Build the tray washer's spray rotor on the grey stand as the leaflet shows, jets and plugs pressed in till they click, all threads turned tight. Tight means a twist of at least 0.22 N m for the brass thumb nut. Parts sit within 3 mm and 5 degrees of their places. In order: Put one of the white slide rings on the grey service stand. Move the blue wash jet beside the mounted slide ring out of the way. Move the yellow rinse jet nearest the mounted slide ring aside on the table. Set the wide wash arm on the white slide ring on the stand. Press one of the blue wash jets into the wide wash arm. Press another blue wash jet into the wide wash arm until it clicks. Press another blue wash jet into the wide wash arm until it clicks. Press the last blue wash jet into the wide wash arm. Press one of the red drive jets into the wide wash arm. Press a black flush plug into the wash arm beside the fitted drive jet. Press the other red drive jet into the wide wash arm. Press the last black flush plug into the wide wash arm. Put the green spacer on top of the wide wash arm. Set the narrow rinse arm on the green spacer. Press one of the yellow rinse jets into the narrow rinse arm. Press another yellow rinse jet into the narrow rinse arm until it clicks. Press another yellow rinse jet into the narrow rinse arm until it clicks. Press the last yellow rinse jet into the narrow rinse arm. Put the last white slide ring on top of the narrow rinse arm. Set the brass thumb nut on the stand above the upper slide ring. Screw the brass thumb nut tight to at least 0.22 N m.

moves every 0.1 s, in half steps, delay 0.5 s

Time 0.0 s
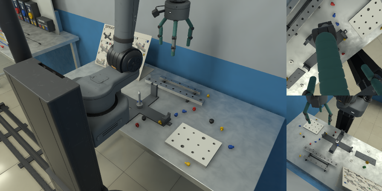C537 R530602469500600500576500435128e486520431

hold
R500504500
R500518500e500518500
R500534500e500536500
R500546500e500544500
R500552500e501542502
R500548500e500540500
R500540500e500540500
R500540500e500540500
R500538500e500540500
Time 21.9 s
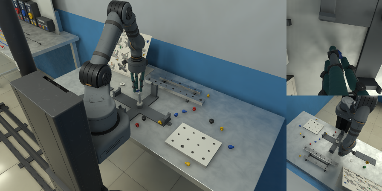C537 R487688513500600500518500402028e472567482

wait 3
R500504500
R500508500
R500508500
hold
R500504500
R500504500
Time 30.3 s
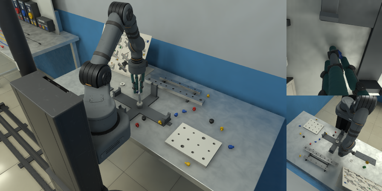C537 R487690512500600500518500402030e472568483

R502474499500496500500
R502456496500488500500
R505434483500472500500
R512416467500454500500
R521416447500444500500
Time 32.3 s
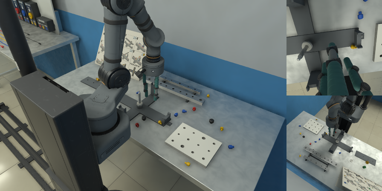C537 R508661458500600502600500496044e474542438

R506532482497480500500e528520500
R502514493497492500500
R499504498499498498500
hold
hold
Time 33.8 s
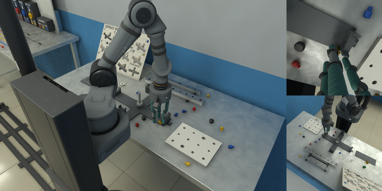C537 R514684440500600499589500545036e496555439

R500506500
hold
hold
R500500500
hold
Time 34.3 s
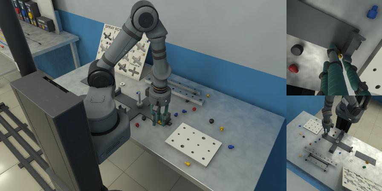C537 R514688440500600499589500545036e498558439

hold
hold
hold
hold
hold
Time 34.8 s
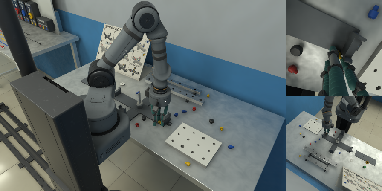C537 R514689440500600499589500545027e498558439

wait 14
R500494500
R500486500
R500474500
R498466501
R500462500
R503462503
R509470524e456496509
R520478548
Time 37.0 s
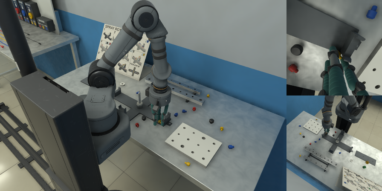C537 R514687440500600499589500545027e497557439

R528490573
R540504591
R542520597
R538532592
R530546576
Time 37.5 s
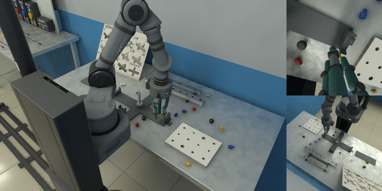C537 R515677442500600500589500545027e487552439

R524554555
R515542532
R506524513
hold
hold
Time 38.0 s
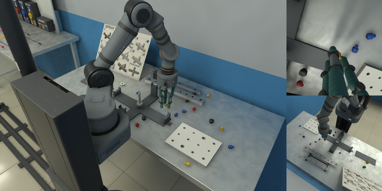C537 R525680465499600498589502545027e493559453

hold
hold
hold
hold
hold
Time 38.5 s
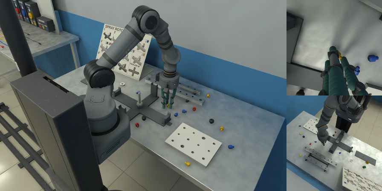C537 R528689473500600499589500545027e498567459

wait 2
R500504500
R500508500
R500508500
hold
R500504500
R500504500
R500504500
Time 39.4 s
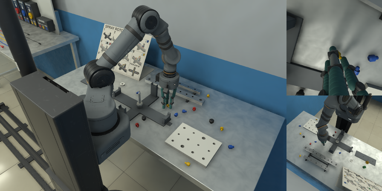C537 R528689473500600499589500545027e499567459

R500504500
R500506500
R500500500
hold
hold
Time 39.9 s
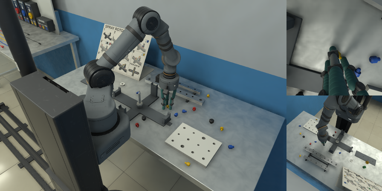C537 R528690473500600499589500545027e499568459

hold
hold
hold
hold
hold
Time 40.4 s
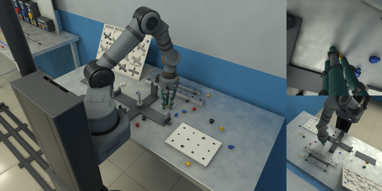C537 R528690473500600499589500545027e499568459

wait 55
R500500500500500500510
hold
hold
hold
R500498500
R500490500
R501480502500502500540
R503468507500506500540
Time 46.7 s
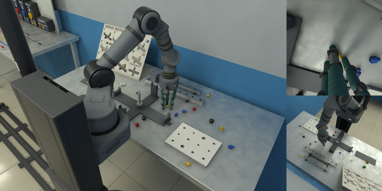C537 R528690473500600499589500545037e499568459

R508460527500514500540
R520458561500532500500
R530462589500546500500
R533472599500550500500
R532482597502548499500
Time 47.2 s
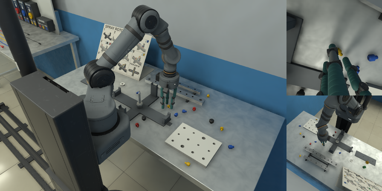C537 R529686474500600500590500543044e498565459

R530492589502544499500
R525502572502536499500
R515508544503522497500
R506508521504510499500
R502504506503504500500
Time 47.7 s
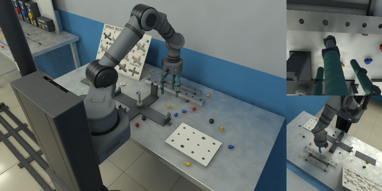C537 R536677493500600499600500510078e497567466

hold
hold
hold
R500514500
R500530503
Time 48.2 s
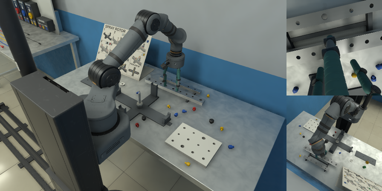C537 R540678507501600500599499486078e501574474

R500530503
R501524502
R500520500
R500518500
R500514500
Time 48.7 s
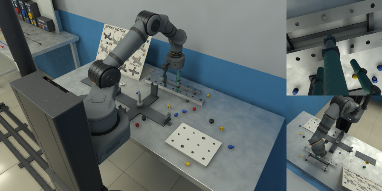C537 R540680507500600500599500486078e502575474

R500508500500500500467
R500504500
R500502500
R500502500
hold
